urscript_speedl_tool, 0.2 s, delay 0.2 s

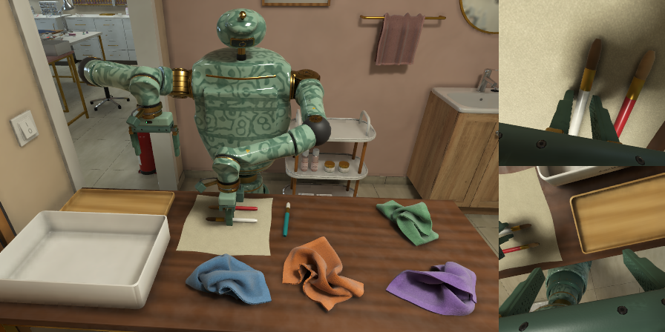R -280 467 869, 1 100 1, -100 1 6, 110. L -62 672 801, 0 100 0, 6 0 100, 24. Base. Camera 686, 0 51 86, 100 0 0

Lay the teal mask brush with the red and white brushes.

speedl(in_tool([0.000, 0.000, 0.000, 0.00, 0.00, 0.00]), a=5) # right
rq_move(0) # right
speedl(in_tool([0.001, 0.000, -0.088, 0.00, 0.00, 0.00]), a=5) # left
rq_move(200) # left
set_base([0.000, 0.000, 0.00])
